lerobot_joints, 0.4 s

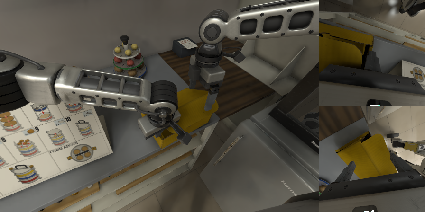R joints 107 45 -116 105 102 -77 -41, 419 -204 174, -8 -2 -100, -99 -11 8, 101. L joints 83 4 -104 101 -109 82 -58, 350 -48 87, 16 4 -99, -36 93 -2, 0. Torso joints 467. Base. Head -10 50. Camera 114 -13 516, 63 -11 -77, -17 -98 0
{"right_j1.pos": 107.2, "right_j2.pos": 44.7, "right_j3.pos": -116.2, "right_j4.pos": 104.9, "right_j5.pos": 101.8, "right_j6.pos": -77.5, "right_j7.pos": -40.8, "right_grip.pos": 92, "left_j1.pos": 82.8, "left_j2.pos": 3.8, "left_j3.pos": -103.9, "left_j4.pos": 101.1, "left_j5.pos": -108.5, "left_j6.pos": 81.6, "left_j7.pos": -58.0, "left_grip.pos": 0, "t1.pos": 467.1, "forward.pos": 0.0, "left.pos": 0.0, "turn_left.pos": 0.0, "pan.pos": -10.1, "tilt.pos": 50.1}

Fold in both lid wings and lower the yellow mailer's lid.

{"right_j1.pos": 104.8, "right_j2.pos": 47.3, "right_j3.pos": -117.2, "right_j4.pos": 109.1, "right_j5.pos": 94.6, "right_j6.pos": -71.7, "right_j7.pos": -40.2, "right_grip.pos": 78, "left_j1.pos": 81.8, "left_j2.pos": 3.6, "left_j3.pos": -104.8, "left_j4.pos": 99.5, "left_j5.pos": -108.7, "left_j6.pos": 80.9, "left_j7.pos": -58.8, "left_grip.pos": 0, "t1.pos": 466.1, "forward.pos": 0.0, "left.pos": -0.1, "turn_left.pos": 0.0, "pan.pos": -10.1, "tilt.pos": 50.0}
